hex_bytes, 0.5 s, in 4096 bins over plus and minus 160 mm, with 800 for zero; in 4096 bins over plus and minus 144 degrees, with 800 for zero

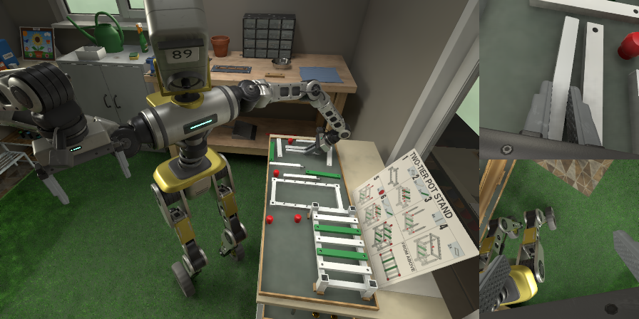R -298 370 354, 0 100 0, -80 0 -60, 110. L 339 819 1003, -70 71 13, 19 0 98, 16. Base. Camera 844, -1 66 76, 100 1 0

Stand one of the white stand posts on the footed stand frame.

8008008008008008000009634C455E7BD79984BFFF800800800
